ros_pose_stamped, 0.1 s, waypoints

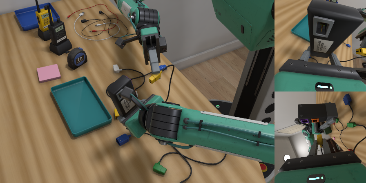R 475 165 989, 20 96 -21, -17 -18 -97, 19. L 563 208 905, 15 -78 -61, -89 -38 26, 61. Camera 731 747 1536, -23 -68 -70, -95 32 0
right_pose: {position: {x: 0.4750, y: 0.1647, z: 0.9890}, orientation: {x: -0.768, y: 0.130, z: -0.022, w: 0.626}}
right_gripper: {position: 0.0188}
left_pose: {position: {x: 0.5629, y: 0.2085, z: 0.9046}, orientation: {x: 0.777, y: -0.448, z: 0.290, w: 0.334}}
left_gripper: {position: 0.0608}

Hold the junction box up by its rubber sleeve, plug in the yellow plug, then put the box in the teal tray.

right_pose: {position: {x: 0.4946, y: 0.1697, z: 0.9914}, orientation: {x: -0.752, y: 0.163, z: -0.010, w: 0.639}}
right_gripper: {position: 0.0005}
left_pose: {position: {x: 0.5590, y: 0.2036, z: 0.9062}, orientation: {x: 0.767, y: -0.430, z: 0.314, w: 0.358}}
left_gripper: {position: 0.0509}
